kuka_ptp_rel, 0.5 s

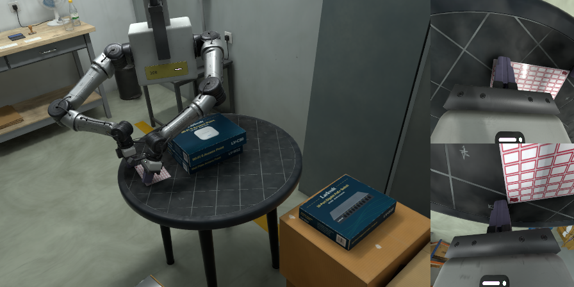R joints 54 48 -78 112 62 -84 -49, 441 -219 752, 1 0 -100, 93 36 1, 0. L joints 77 -2 -107 60 89 -45 -5, 586 -142 759, 15 -39 -91, -93 -36 0, 0. Torso joints 266. Base. Camera 1884 61 1724, -84 6 -54, 14 99 -9

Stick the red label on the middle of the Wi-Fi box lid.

R: PTP_REL {A1 2.11, A2 -3.69, A3 0.86, A4 -5.46, A5 1.59, A6 -1.10, A7 -2.31}
L: PTP_REL {A1 -0.01, A2 -0.05, A3 0.07, A4 -0.23, A5 0.10, A6 -0.04, A7 -0.23}
L: GRIP(1.1)
